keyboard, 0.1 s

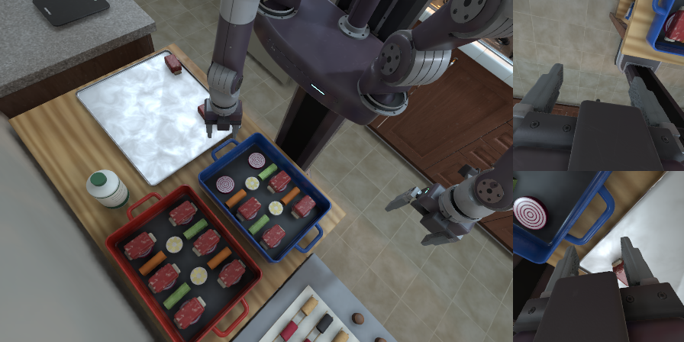R 1 670 429, 1 100 0, -100 1 -7, 60. L 439 543 148, 0 100 0, -69 0 72, 94. Base. Camera 774, 14 90 42, 99 -15 0

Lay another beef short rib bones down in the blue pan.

R> a6 w14 q4
